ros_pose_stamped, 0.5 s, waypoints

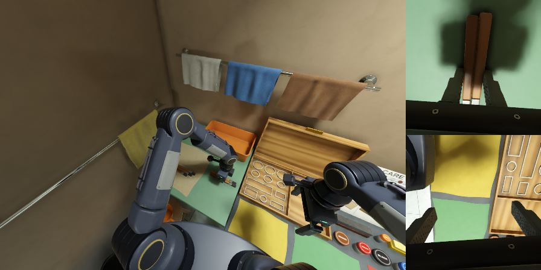R 260 -242 252, 0 0 -100, 100 -7 0, 110. L 437 3 14, 0 0 -100, 97 -25 0, 28. Base. Head 15 45. Camera 50 20 736, 68 18 -71, 26 -97 0
right_pose: {position: {x: 0.2598, y: -0.2419, z: 0.2520}, orientation: {x: -0.731, y: -0.682, z: -0.002, w: 0.002}}
right_gripper: {position: 0.1100}
left_pose: {position: {x: 0.4374, y: 0.0032, z: 0.0143}, orientation: {x: -0.792, y: -0.611, z: 0.002, w: 0.000}}
left_gripper: {position: 0.0284}
base: {forward: 0.0000, left: 0.0000, turn_left: 0.000}
head: {pan: 0.260, tilt: 0.787}

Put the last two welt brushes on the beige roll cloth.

right_pose: {position: {x: 0.2599, y: -0.2412, z: 0.2519}, orientation: {x: -0.731, y: -0.682, z: -0.002, w: 0.001}}
left_pose: {position: {x: 0.4362, y: 0.0095, z: 0.0356}, orientation: {x: -0.795, y: -0.607, z: 0.001, w: 0.000}}
left_gripper: {position: 0.0246}
base: {forward: -0.0001, left: -0.0002, turn_left: 0.000}
head: {pan: 0.263, tilt: 0.786}
